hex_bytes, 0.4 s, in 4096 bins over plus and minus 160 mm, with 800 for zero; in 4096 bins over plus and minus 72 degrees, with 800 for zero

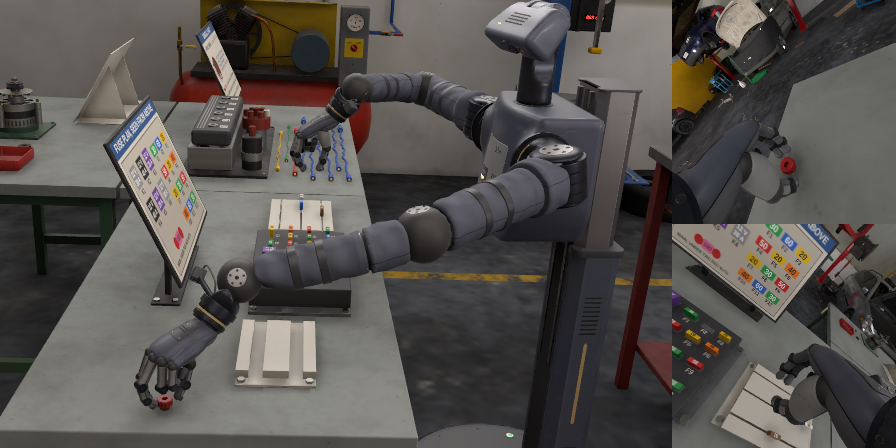R -36 571 1943, 0 100 0, -100 0 -4, 23, tips 14 28 124, 24 66 125, 6 65 125, -10 40 66, -22 39 60. L -243 730 1136, -11 99 -8, 79 13 60, 34, tips 15 -23 124, 23 -71 125, 6 -71 125, -10 -40 66, -21 -39 60. Base. Camera 1554, 2 35 94, 100 -5 0

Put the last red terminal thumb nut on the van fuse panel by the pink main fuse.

800800800800800800C3F800800800800800800800800800800800800800800800803801816800800800B838027CF80480082680080081B804800800800800800800800800800
